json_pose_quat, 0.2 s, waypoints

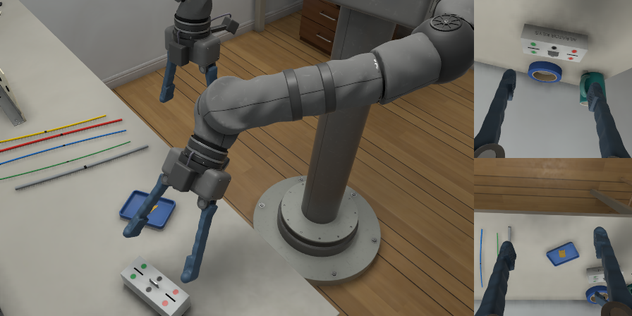R 564 -119 166, 13 0 -99, 1 100 0, 124. L 819 42 119, 68 0 -74, 0 100 0, 114. Camera 1024 349 694, -55 -42 -72, -61 79 1
{"right": {"position": [0.564, -0.119, 0.166], "rotation": [0.064, 0.003, 0.998, 0.001], "gripper": 0.124}, "left": {"position": [0.819, 0.042, 0.119], "rotation": [0.363, 0.002, 0.932, -0.002], "gripper": 0.114}}

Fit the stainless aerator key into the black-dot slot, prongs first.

{"left": {"position": [0.789, 0.051, 0.152], "rotation": [0.357, 0.003, 0.934, 0.000], "gripper": 0.124}}
